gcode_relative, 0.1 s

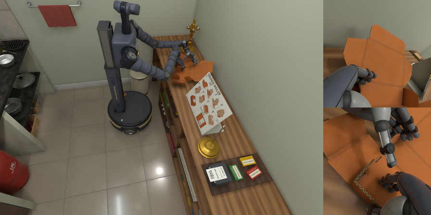R 506 105 32, -31 9 -95, 94 -9 -31, 52, tips 24 42 123, 21 110 122, 6 107 121, -12 106 120, -28 108 100. L 627 117 95, -33 -89 -32, -94 31 12, 96, tips 15 13 122, 21 -107 124, 4 -107 124, -11 -108 121, -28 -105 102. Base. Camera 189 -1262 1186, 9 59 -80, 100 -6 7

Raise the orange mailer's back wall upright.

T1 G91 G1 X0.0 Y0.0 Z0.0 A0.0 B0.0 C0.0 S49.6
T2 G91 G1 X-7.8 Y3.4 Z1.4 A-2.0 B-0.2 C0.1 S95.6
